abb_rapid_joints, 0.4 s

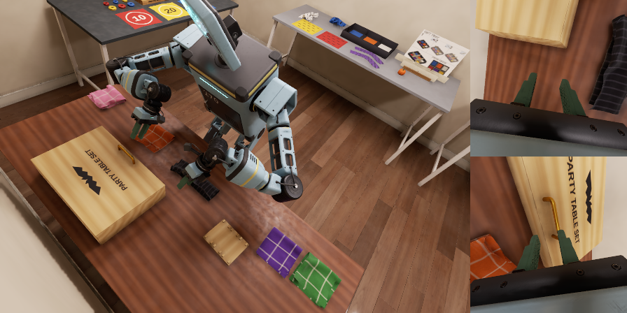R joints 99 32 -72 128 46 -104 -8, 487 -107 178, 58 0 -81, 81 1 58, 31. L joints 81 50 -47 125 64 -88 -31, 498 195 172, 42 -26 -87, -90 -1 -43, 40. Torso joints 402. Base. Camera 870 565 1005, -57 -30 -76, -64 74 19
T_ROB_R: MoveAbsJ [99.0,32.1,-72.4,127.9,45.8,-104.1,-7.9], vmax, fine, tool0;
T_ROB_R: g_MoveTo 31.0;
T_ROB_L: MoveAbsJ [81.0,50.1,-46.9,125.5,63.7,-88.1,-31.3], vmax, fine, tool0;
T_ROB_L: g_MoveTo 40.3;
Set_torso [402.4];
Set_base [0.0,0.0,0.0];

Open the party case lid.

T_ROB_R: MoveAbsJ [97.1,33.5,-77.1,130.6,33.5,-101.4,-6.3], vmax, fine, tool0;
T_ROB_R: g_MoveTo 27.2;
Set_base [0.0,0.1,0.0];
